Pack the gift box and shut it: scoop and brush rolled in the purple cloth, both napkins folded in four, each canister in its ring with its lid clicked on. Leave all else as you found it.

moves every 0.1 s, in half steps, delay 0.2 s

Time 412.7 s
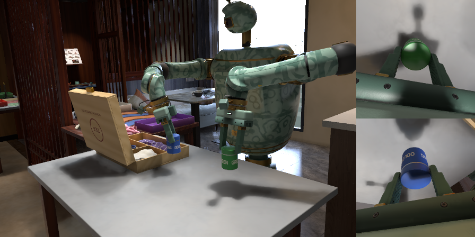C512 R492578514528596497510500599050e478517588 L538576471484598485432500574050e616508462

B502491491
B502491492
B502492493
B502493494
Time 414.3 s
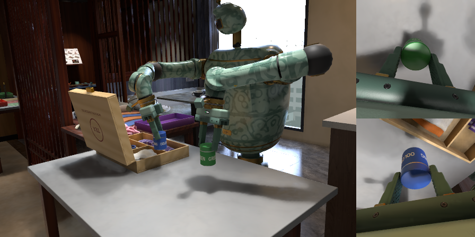C512 R478578528528596495517500599050e469517602 L521576482483598486437500578050e598508467

B502490491
B502490491
B502490491
B502490492
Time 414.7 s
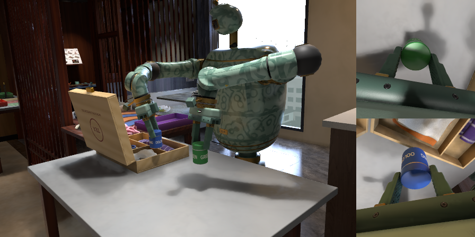C512 R473578534527596494519500598050e466517608 L515576487482598487439500580050e592508470

B502491492
B502492493
B502494494
B502495495
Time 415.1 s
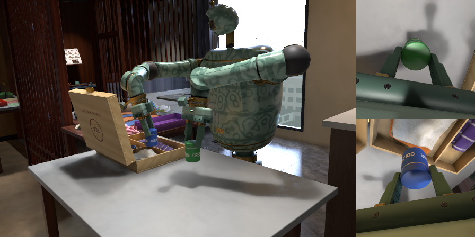C512 R469578539527596494521500598050e463517614 L510576491482598487441500581050e586508473

B501496497
B500498498
hold
B500499499
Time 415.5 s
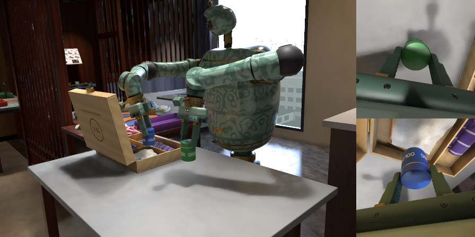C512 R466578542527596493523500597050e461517617 L506576494482598487442500582050e582508474

B501497498
B501495496
B502494495
B502493494
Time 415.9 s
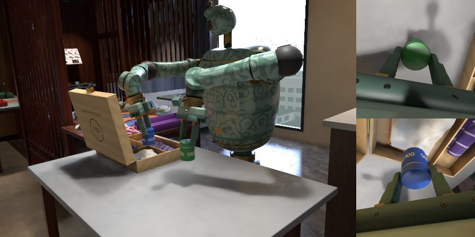C512 R465578543527596493523500597050e461517618 L505576494482598487443500582050e581508475

B502492493
B502491492
B502491491
B502490491
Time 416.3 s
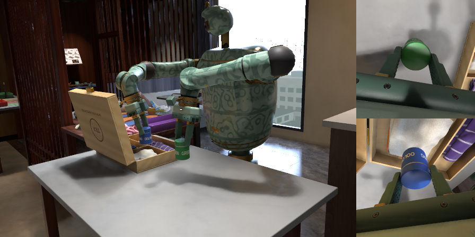C512 R461578548527596493525500597050e459517622 L500576498482598488445500583050e576508477

B502490491
B503490492
B503491492
B502491492
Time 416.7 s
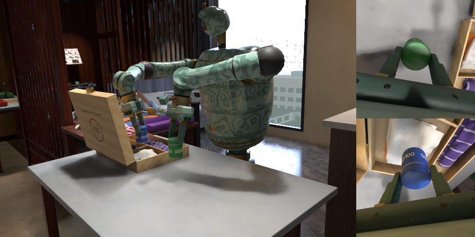C512 R457578555527596492528500596050e456517629 L494576504481598488447500585050e570508480

B501492493
B501494495
B501495496
B501496497
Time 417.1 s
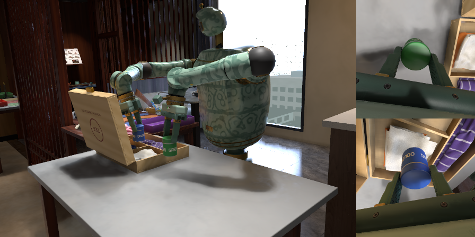C512 R453578559527596491530500596050e454517634 L490576508481598488448500586050e564508483

hold
B501499499
B501498498
B501496496
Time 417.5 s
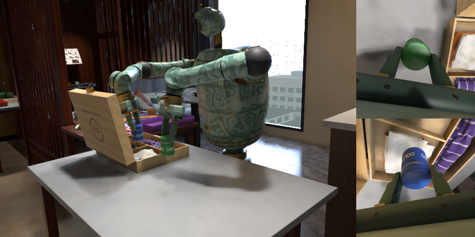C512 R451578562527596491531500595050e453517637 L488576510481598489449500586050e562508484

B501494494
B502493493
B502492492
B502491492
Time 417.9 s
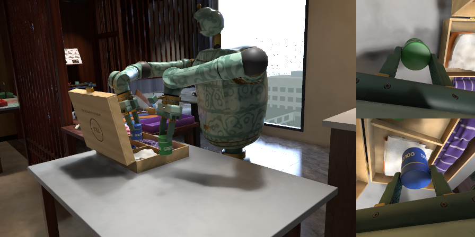C512 R449578565526596491532500595050e452517639 L485576512481598489450500587050e559508486

B502490492
B502491492
B502492493
B502494495
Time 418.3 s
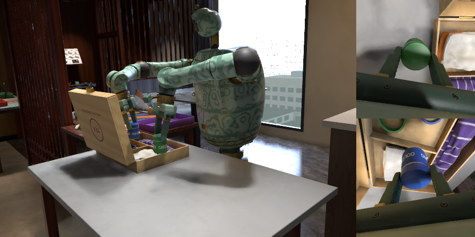C512 R445578571526596490534500594050e450517645 L480576518481598489453500588050e553508489

B501496497
hold
hold
hold
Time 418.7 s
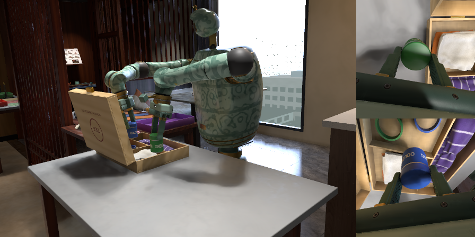C512 R443578574526596490535500594050e449517649 L477576521481598490454500589050e549508491

hold
hold
R497500508
R494502516
R490506525
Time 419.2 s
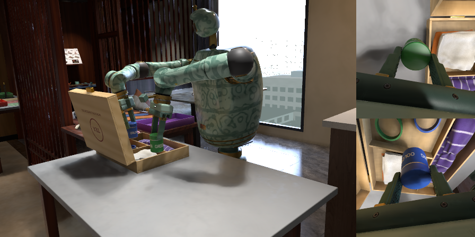C512 R443578574526596490535500594050e449517649 L477576521480598490454500589050e549508492

R486508531
R485510534
R486510535
R487514533
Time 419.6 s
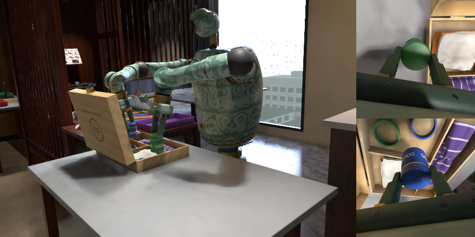C512 R442579578526596490535501594050e447517653 L477576521480598490454500589050e549508492

R488520530
R490526527
R492528521
R496530515
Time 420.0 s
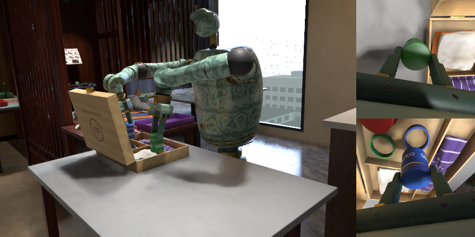C512 R438582585526596490535500594050e445519659 L477576521480598490454500589050e549508491

R498532510
R499528507
R500520504
R501510502
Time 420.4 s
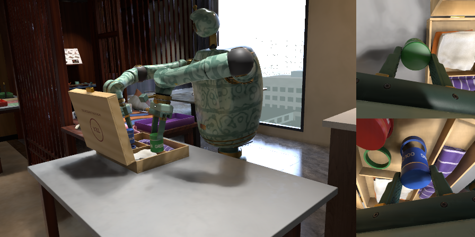C512 R437590589526596490535500594050e445523662 L477576521480598490454500589050e549508491

hold
hold
hold
hold
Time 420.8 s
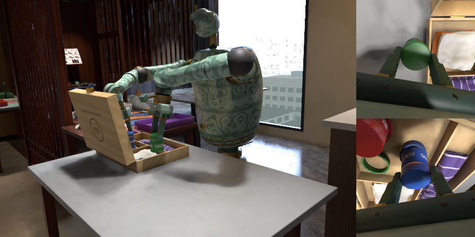C512 R437593590526596490535500594050e445524662 L477576521480598490454500589050e549508492

hold
R500500500
R500504500500502500500
R502506499
R502506499
R502506499
R500508500
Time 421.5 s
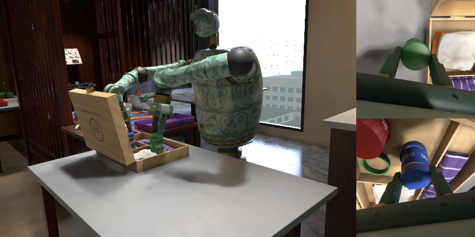C512 R437594589526596490536500593050e445525662 L477576521480598490454500589050e549508492

R501508502
R501508502
R501506502
R500506500
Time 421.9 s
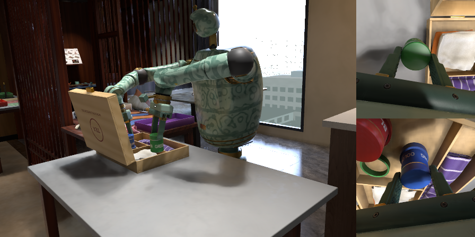C512 R437596589526596490536500593050e445526661 L477576521480598490454500589050e549508492

R502506499
R502508499
R501508502
R501498502
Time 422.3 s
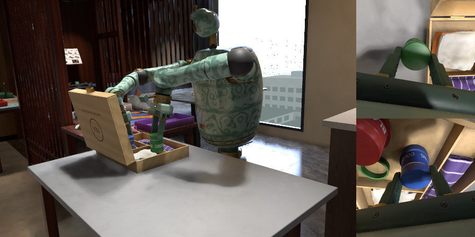C512 R437598589526596490536500593050e445527661 L477576521480598490454500589050e549508492

hold
hold
hold
hold
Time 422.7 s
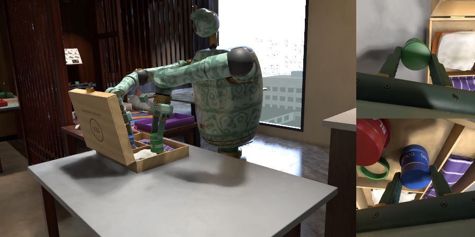C512 R437598589526596490536500593050e445527661 L477576521480598490454500589050e549508492

hold
R500498500500500500512
hold
hold
hold
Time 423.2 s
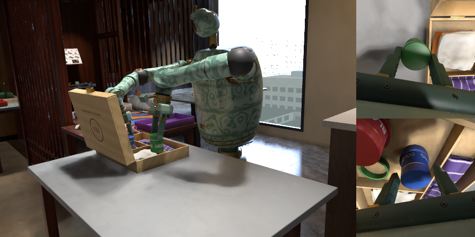C512 R436598589526596490536500593062e445527661 L477576521480598490454500589050e549508492

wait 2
R503486501 L497498504
R501470502 L491498509500502500500
R501452506499500503500 L483498517500504500500
R500444515 L476498524500506500500
R498450529502498504500 L466498536500508500500
